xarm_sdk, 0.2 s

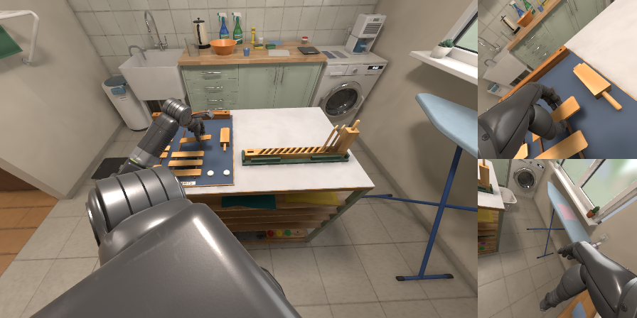R 315 -438 1194, 0 0 -100, 100 0 0, 96, tips 15 -12 123, 21 106 124, 4 106 125, -13 107 122, -28 104 102. L 292 602 925, 0 -4 -100, -68 -73 3, 27, tips 15 -25 124, 24 -67 125, 6 -66 125, -9 -40 59, -21 -40 53. Base. Head 48 48. Camera 51 59 1412, 43 50 -75, 74 -67 -1
right.set_servo_cartesian([315.2, -438.5, 1193.7, 179.9, 0.0, 90.0])
right.set_gripper_position(850)
right.move_thumb(15.0, -12.0, 123.1)
right.move_index(21.1, 105.6, 124.2)
right.move_middle(4.0, 106.3, 125.3)
right.move_ring(-12.5, 106.7, 121.6)
right.move_little(-28.1, 104.4, 102.2)
left.set_servo_cartesian([292.5, 601.9, 924.6, 178.3, -1.6, -43.0])
left.set_gripper_position(235)
left.move_thumb(15.3, -25.0, 123.7)
left.move_index(24.0, -66.6, 125.0)
left.move_middle(5.9, -66.4, 125.1)
left.move_ring(-9.4, -39.8, 58.7)
left.move_little(-20.9, -39.5, 53.1)
base.move(0.0, 0.0, 0.0)
head.move(47.9, 47.9)

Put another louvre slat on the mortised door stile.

right.set_servo_cartesian([315.6, -438.7, 1193.4, 180.0, -0.1, 90.0])
right.move_thumb(14.9, -12.0, 123.1)
left.set_servo_cartesian([331.2, 567.5, 953.5, 175.3, -10.8, -46.7])
left.set_gripper_position(106)
left.move_thumb(17.2, -45.4, 117.7)
left.move_index(22.5, -55.6, 122.1)
left.move_middle(5.5, -56.1, 120.9)
left.move_ring(-10.4, -40.8, 56.7)
left.move_little(-20.9, -40.5, 52.1)
head.move(47.8, 48.0)
